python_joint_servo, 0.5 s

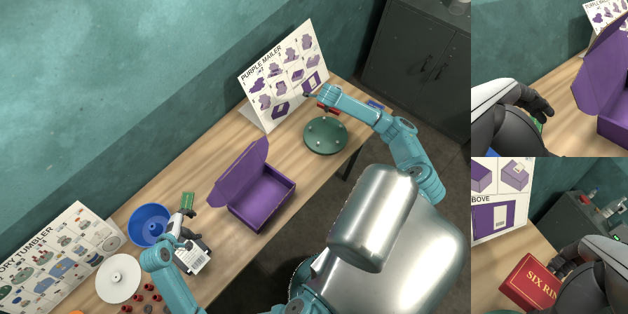R joints 48 47 -26 97 17 -115 87, 521 -465 906, 1 -1 -100, 19 -98 1, 50, tips 15 14 124, 21 78 125, 4 79 125. L joints 47 47 -13 96 84 -85 8, 522 270 980, -21 -45 -87, -91 42 0, 62, tips 15 -8 124, 21 -85 126, 4 -85 126. Torso joints 263. Base. Camera 122 293 2067, 39 -24 -89, -69 -71 -11
right.servo_j([0.838, 0.815, -0.451, 1.695, 0.293, -2.008, 1.513])
right.gripper.move(0.050)
right.move_thumb(0.015, 0.014, 0.124)
right.move_index(0.021, 0.078, 0.125)
right.move_middle(0.004, 0.079, 0.125)
left.servo_j([0.815, 0.820, -0.220, 1.681, 1.473, -1.477, 0.143])
left.gripper.move(0.062)
left.move_thumb(0.015, -0.008, 0.124)
left.move_index(0.021, -0.085, 0.126)
left.move_middle(0.004, -0.085, 0.126)
torso.move(0.263)
base.move(0.000, 0.000, 0.000)

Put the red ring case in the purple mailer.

right.servo_j([1.052, 0.883, -0.876, 1.996, 0.568, -2.013, 1.694])
right.gripper.move(0.035)
right.move_thumb(0.015, 0.026, 0.122)
right.move_index(0.021, 0.071, 0.124)
right.move_middle(0.005, 0.075, 0.124)
left.gripper.move(0.061)
left.move_thumb(0.015, -0.009, 0.124)
